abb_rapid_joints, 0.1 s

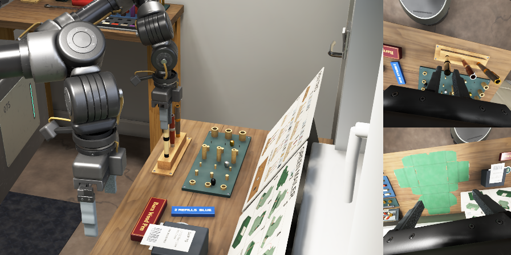R joints -20 146 30 92 -84 51 121, 458 -425 383, 0 0 -100, 0 100 0, 110. L joints 124 41 -118 126 -72 18 164, 439 278 153, 0 0 -100, 13 99 0, 25. Torso joints 672. Base. Camera 726 -1231 1022, -12 86 -50, 99 14 1
T_ROB_R: MoveAbsJ [-20.4,146.4,30.0,91.9,-83.7,51.0,120.7], vmax, fine, tool0;
T_ROB_R: g_MoveTo 110.0;
T_ROB_L: MoveAbsJ [123.8,40.7,-117.6,125.7,-71.5,17.6,164.3], vmax, fine, tool0;
T_ROB_L: g_MoveTo 25.2;
Set_torso [672.0];
Set_base [0.0,0.0,0.0];

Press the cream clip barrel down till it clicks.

T_ROB_R: MoveAbsJ [-20.5,146.5,30.0,91.7,-83.8,51.1,120.6], vmax, fine, tool0;
T_ROB_L: MoveAbsJ [125.6,40.6,-117.7,125.2,-71.8,19.5,163.8], vmax, fine, tool0;
Set_base [-0.1,0.0,0.0];
